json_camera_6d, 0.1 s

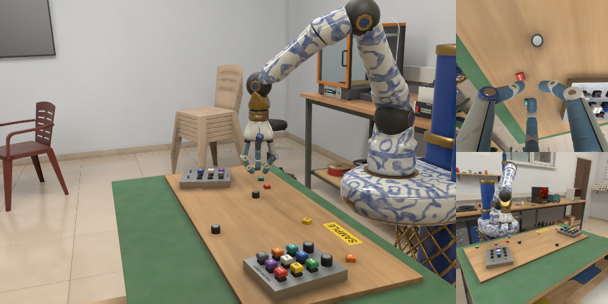R 92 49 1321, 1 96 26, -85 -13 51, 28, tips 0 -22 147, 19 11 147, -19 11 147. Base. Camera 462, -4 -97 -25
{"arm": {"position": [0.092, 0.049, 1.321], "rotation": [-0.530, 0.229, -0.816, -0.848, -0.132, 0.514], "gripper": 0.028, "thumb": [0.000, -0.022, 0.147], "index": [0.019, 0.011, 0.147], "middle": [-0.019, 0.011, 0.147]}, "base": [0.000, 0.000, 0.000]}

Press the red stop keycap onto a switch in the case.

{"arm": {"position": [0.112, 0.063, 1.318], "rotation": [-0.361, 0.249, -0.898, -0.932, -0.072, 0.355], "gripper": 0.028, "thumb": [0.000, -0.022, 0.147], "index": [0.019, 0.011, 0.147], "middle": [-0.019, 0.011, 0.147]}, "base": [0.000, 0.000, 0.000]}
